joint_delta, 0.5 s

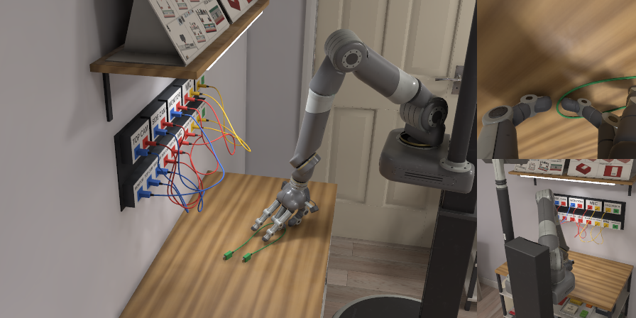R joints -45 49 -16 128 -47 -6 27, 449 178 785, 20 -4 -98, 51 86 7, 15, tips 0 -20 158, 30 125 157, 0 19 160, -30 125 157. Torso joints 826. Base. Camera -7 1846 1852, 32 -85 -42, -93 -36 1

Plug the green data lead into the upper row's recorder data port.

R474514414593541365509505t500495503i500501499m500500500r500500500 T499 B500500500
